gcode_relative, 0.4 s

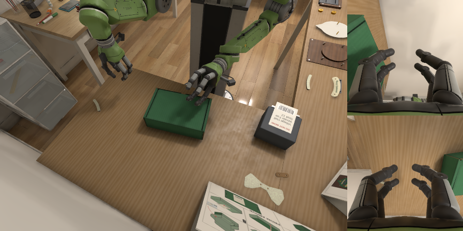R 429 -269 924, 0 0 -100, 0 100 0, 30, tips 18 -23 146, 18 23 147, -18 23 146, -18 -23 146. L 463 66 970, 97 -25 0, 0 0 100, 45, tips 18 30 147, 18 -31 147, -18 -30 147, -18 31 147. Base. Camera 831 180 1463, -46 -25 -85, -39 92 -6

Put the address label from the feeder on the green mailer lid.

T1 G91 G1 X-0.1 Y-0.5 Z-0.2 A0.1 B0.1 C0.0 S29.7
T2 G91 G1 X0.1 Y-1.3 Z0.2 A0.1 B0.1 C0.0 S44.9
M100 (base) -25.8 45.3 0.9
